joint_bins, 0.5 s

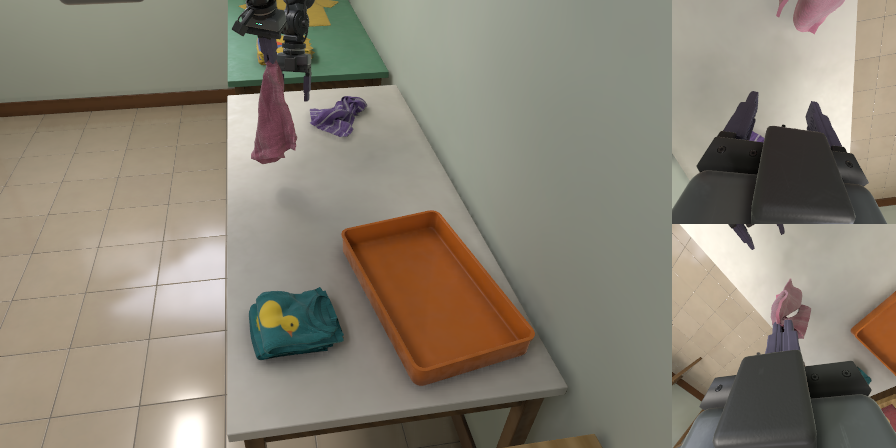R joints 92 36 -99 130 -69 -10 122, 353 -68 411, 9 24 -97, 87 -49 -4, 3. L joints 58 35 -87 92 -64 -12 29, 419 108 215, -8 -28 -96, -94 34 -2, 70. Torso joints 658. Base. Camera 310 -1389 933, 12 77 -63, 99 -16 0

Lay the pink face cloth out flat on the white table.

128 129 128 127 129 130 113 5 137 118 128 113 125 146 98 190 128 128 128 128
